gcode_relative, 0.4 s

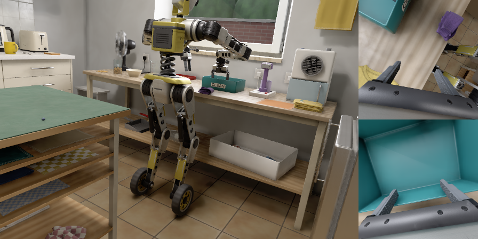R 513 -103 853, 21 0 -98, 1 -100 0, 108. L 366 104 921, 0 -24 -97, -96 -26 6, 88. Base. Camera -1410 -961 1121, 82 51 -28, 55 -83 8

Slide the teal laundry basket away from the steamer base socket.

T1 G91 G1 X-14.0 Y-0.2 Z0.2 A0.0 B1.3 C0.1 S108.5
